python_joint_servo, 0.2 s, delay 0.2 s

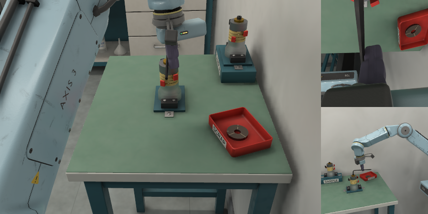R joints 18 47 7 68 -39 86 -50, 646 -179 156, -14 -10 -98, 29 -95 6, 0. Torso joints 536. Camera 7 -191 504, 80 6 -60, 5 -100 -4
arm.servo_j([0.316, 0.826, 0.123, 1.180, -0.673, 1.502, -0.872])
arm.gripper.move(0.000)
torso.move(0.536)

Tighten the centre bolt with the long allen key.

arm.servo_j([0.257, 0.964, 0.208, 0.908, -0.568, 1.683, -0.914])
